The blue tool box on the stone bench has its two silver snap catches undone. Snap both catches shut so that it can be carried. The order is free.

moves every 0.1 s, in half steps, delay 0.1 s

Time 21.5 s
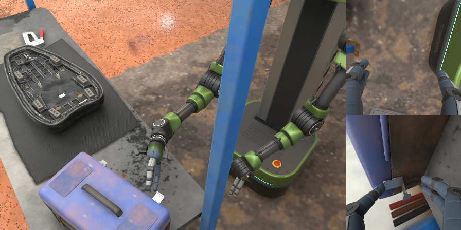C549 R482744386487537408506593536069t500456645i512543647m488543647e546735510 L582838444500600500566500575126t500575645i512426647m488426647e641750469

R542462448496504499500
R522444465506508494500
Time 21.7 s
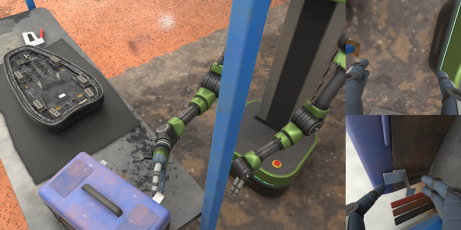C549 R486742382487535407506594534069t500456645i512543647m488543647e547734508 L582838444500600500566500575126t500575645i512426647m488426647e641750469

R508436475514512488500
R495438482521514486500
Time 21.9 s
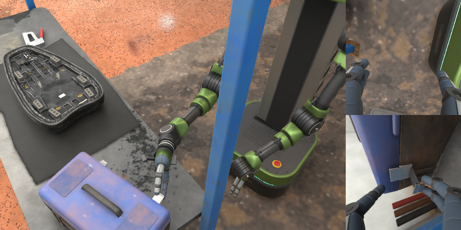C549 R487738379486538409509592537070t500456645i512543647m488544647e547733507 L582838444500600500566500575126t500575645i512426647m488426647e641750469

R491446482524516483500
R488458484526514483500m500498500
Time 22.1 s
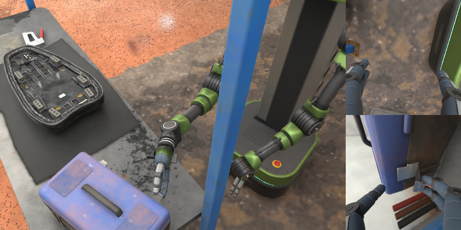C549 R486734378484545412515589543070t500456645i512543647m488544647e547732505 L582838444500600500566500575126t500575645i512426647m488426647e641750469

R486468483529512482500
R485476483531512481500
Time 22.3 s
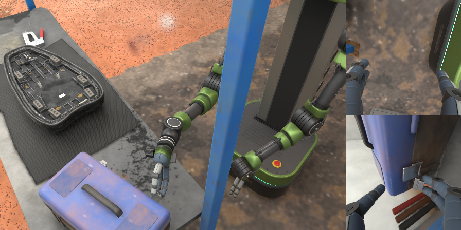C549 R485732376484552416520585549070t500456645i512543647m488544647e547730502 L582838444500600500566500575126t500575645i512426647m488426647e642750469

R481480479533512481500
R479486474531512481500
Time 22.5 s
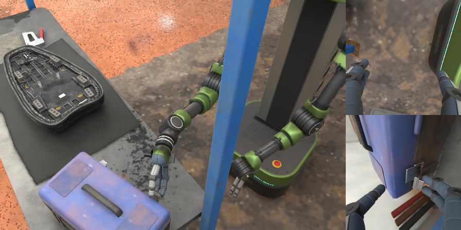C549 R484730375485560421526579555070t500456645i512544647m488543647e545726499 L582838444500600500566500575126t500575645i512426647m488426647e642750469

R477490474529512480500
R479492474529510480500i500499500
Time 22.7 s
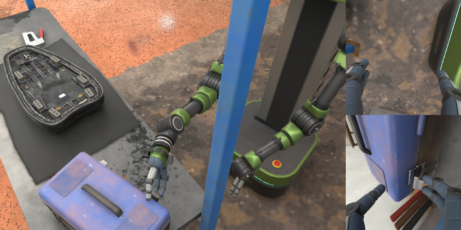C549 R482730373486567427532573560070t500456645i512544647m488543647e543722495 L582838444500600500566500575126t500575645i512426647m488426647e642750469

R480494477529508482500
R485496483528504486500
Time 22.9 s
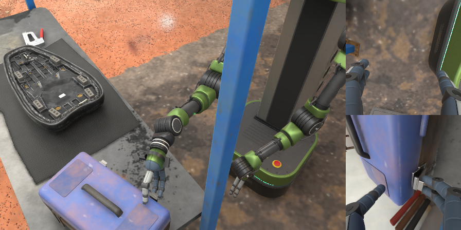C549 R480730371488573432537566565070t500456645i512543647m488543647e541716491 L582838444500600500566500575126t500575645i512426647m488426647e642750469

R492500487527500488500
R495504490524496489500
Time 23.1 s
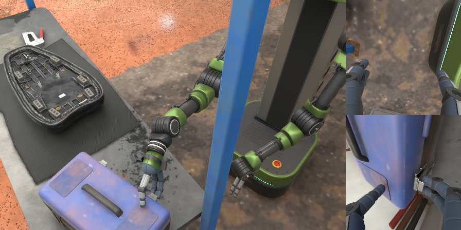C549 R479730369490578438540560569070t500456645i512543647m488544647e539711488 L582838444500600500566500575126t500575645i512426647m488426647e642750469

R498504493522496490500
R499502496
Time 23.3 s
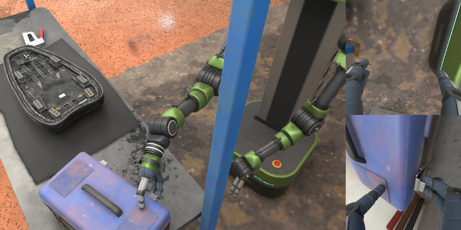C549 R479731369493582443540554574071t500456645i512543647m488544647e537706485 L582838444500600500566500575126t500575645i512426647m488426647e642750469

R501500498509498497500
Rm500497500
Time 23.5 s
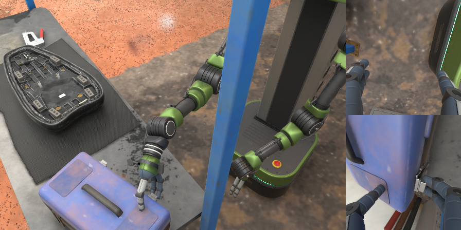C549 R479731369495584445541552575071t500456645i512544647m488545647e537704484 L582838444500600500566500575126t500575645i512426647m488426647e642750469

hold
Rt500500501
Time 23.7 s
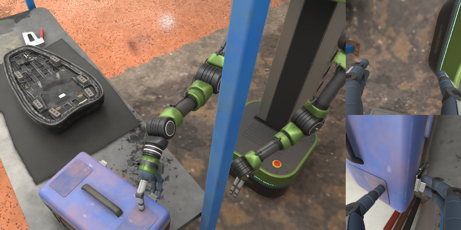C549 R479731369495584446540551576071t500456645i512544647m488545647e536703484 L582838444500600500566500575126t500575645i512426647m488426647e642750469

Rt500507500i500496499m500495499
Rt500521497i500485498m500484498
R502500501t500534492i500474496m500474496
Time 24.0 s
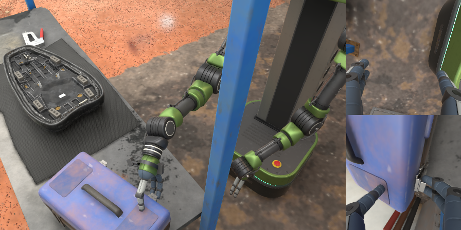C549 R479731368495584446540552576070t500457645i512543647m488544647e536703484 L582838444500600500566500575126t500575645i512426647m488426647e641750469

Rt500537489i500471494m500470494
Rt500537488i500470493m500469493
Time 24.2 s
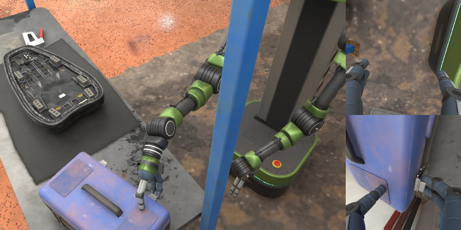C549 R479730368494583445540553575063t500461644i512540647m488542647e537704484 L582838444500600500566500575126t500575645i512426647m488426647e641750469

Rt500534490m500469493
Ri500471493
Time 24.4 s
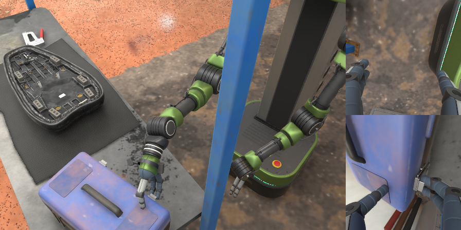C549 R479730368493582443539554574057t500465642i512539647m488540647e537705485 L582838444500600500566500575126t500575645i512426647m488426647e641750469

Rt500531492
hold
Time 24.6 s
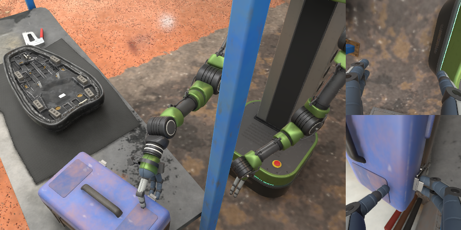C549 R479730369493582443539555574057t500465642i512538647m488540647e537705485 L582838444500600500566500575126t500575645i512426647m488426647e641750469

hold
R506498506505500497500t500516498i500485498m500485498
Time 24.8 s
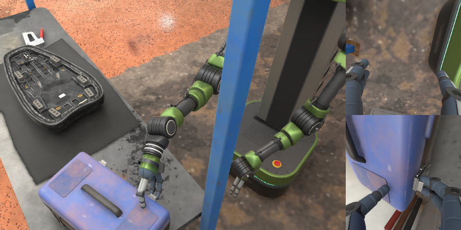C549 R479730369493582443539555574056t500465643i512538647m488540647e537705485 L582838444500600500566500575126t500575645i512426647m488426647e641750469

R512492514503500499500t500500499i500500501m500500501
R520484529497498501500t500498500i500502500m500502500
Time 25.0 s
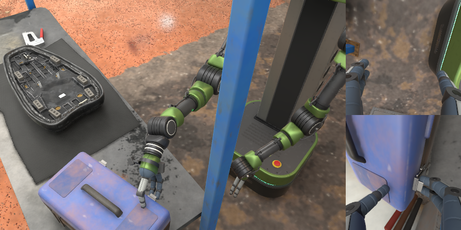C549 R479730369492581442539556574057t500465643i512539647m488540647e538707486 L582838444500600500566500575126t500575645i512426647m488426647e641750469

R527474546492498504500t500497500i500503500m500503500
R532476571488500505500t500495500i500504499m500504499
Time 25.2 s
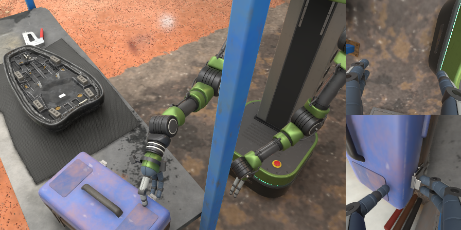C549 R481729372492581441538557573060t500464643i512540647m488541647e539711488 L582838444500600500566500575126t500575645i512426647m488426647e642750469

R535486589488500505500t500496501i500502500m500502500
R536490599488502505500t500488502i500509500m500509500
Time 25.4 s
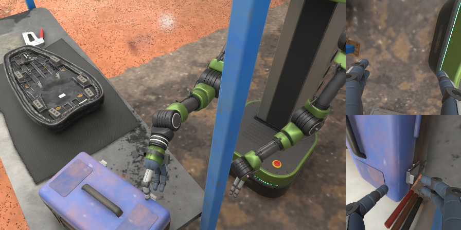C549 R484727378491578438537560571064t500461643i512542647m488543647e542719493 L583838444500600500566500575126t500575645i512426647m488426647e642750469

R536486599488502505500t500481503i500517500m500517500
R532486586490502505500t500476502i500523500m500524500
